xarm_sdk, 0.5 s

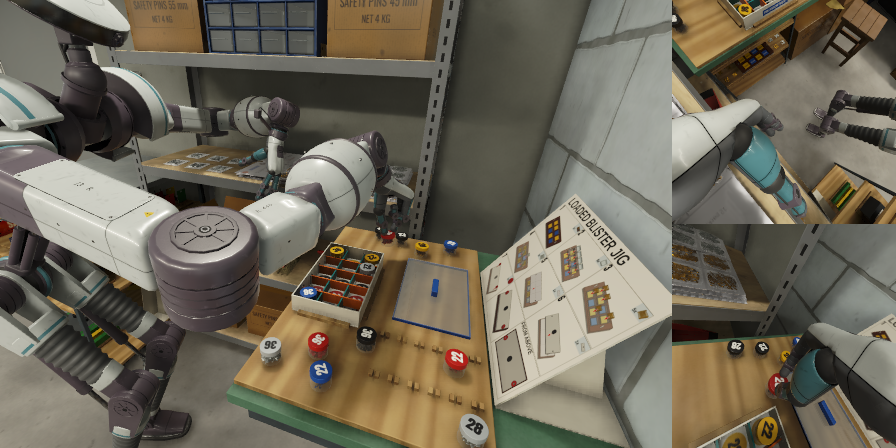R 819 51 960, -1 4 -100, 91 42 1, 3, tips 21 42 153, 24 76 155, 9 55 80. L 383 349 984, -73 14 -67, -51 53 67, 119, tips 21 14 152, 30 -130 154, 6 -130 154. Base. Camera 645 -735 1352, 3 90 -44, 100 -2 4
right.set_servo_cartesian([819.0, 50.6, 960.2, 179.7, -2.3, 114.9])
right.set_gripper_position(21)
right.move_thumb(20.7, 42.1, 153.5)
right.move_index(23.9, 75.5, 154.9)
right.move_middle(9.0, 55.2, 79.6)
left.set_servo_cartesian([383.1, 348.5, 983.8, 134.7, -18.6, -118.3])
left.set_gripper_position(850)
left.move_thumb(21.4, 13.5, 151.9)
left.move_index(29.9, -129.6, 153.6)
left.move_middle(5.8, -130.1, 154.5)
base.move(0.0, 0.0, 0.0)

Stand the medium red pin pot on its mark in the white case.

right.set_servo_cartesian([735.5, -48.6, 968.0, 180.0, -2.4, 114.9])
right.set_gripper_position(0)
right.move_thumb(21.8, 49.9, 151.5)
right.move_index(24.8, 67.2, 152.9)
right.move_middle(9.0, 55.9, 80.5)
left.set_servo_cartesian([382.6, 347.9, 984.1, 134.6, -18.5, -118.3])
base.move(-0.1, -0.1, 0.0)
